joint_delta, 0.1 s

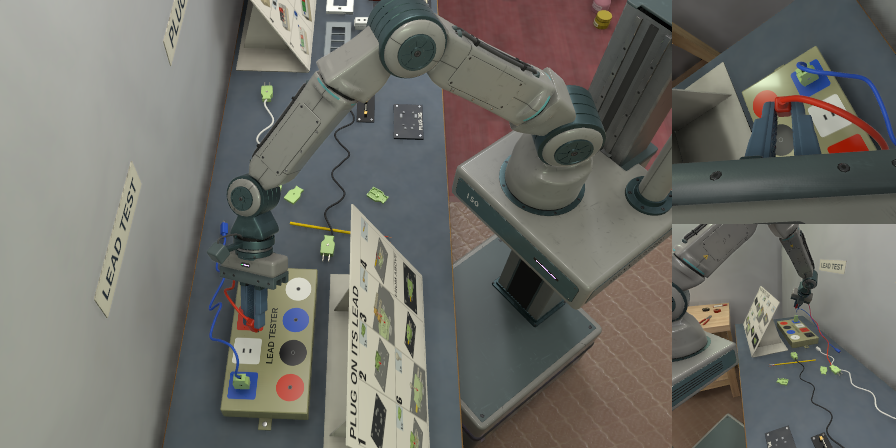R joints 33 47 16 93 49 38 -86, 669 -97 178, 42 51 -75, 47 -83 -29, 13. Torso joints 597. Base. Camera 844 381 1238, -32 -44 -84, -80 60 -1

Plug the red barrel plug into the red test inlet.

R491507516521509459397487 T501 B500500500
